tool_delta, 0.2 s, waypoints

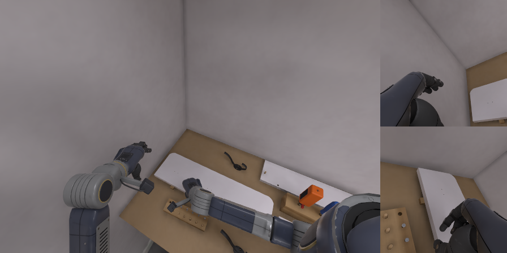R -7 758 300, 0 100 0, -30 0 95, 7, tips 15 31 124, 16 63 125, 6 44 74, -10 40 66, -22 39 59. L -162 492 296, 4 97 26, -14 26 -96, 96, tips 15 12 123, 21 -106 124, 4 -106 125, -13 -107 122, -28 -104 102. Base. Camera 1707, 0 71 70, 100 0 0

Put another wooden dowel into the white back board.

R551499512499500487501t500500500i500500500m500500500r500500500l500500500 L500500500 B500500500
